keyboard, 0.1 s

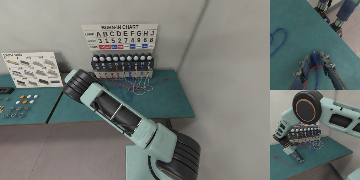R -214 675 417, 48 86 -15, -29 0 -96, 30. Camera 708, 0 77 64, 100 0 0

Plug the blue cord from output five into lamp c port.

> f2
